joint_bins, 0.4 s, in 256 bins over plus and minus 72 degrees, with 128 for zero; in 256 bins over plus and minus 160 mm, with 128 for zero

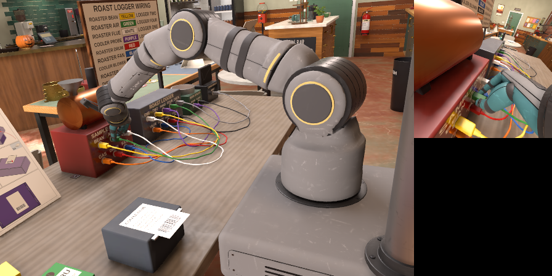R joints 12 62 6 63 111 -39 -39, 681 -187 99, 53 0 -85, 0 -100 0, 1, tips 8 30 103, 13 50 106, 6 38 53. Torso joints 583. Base. Camera 0 523 448, 43 -82 -37, -90 -43 -8

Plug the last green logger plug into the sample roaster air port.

128 127 128 130 127 129 129 0 122 109 137 123 151 140 128 128 128 128 128 128 128
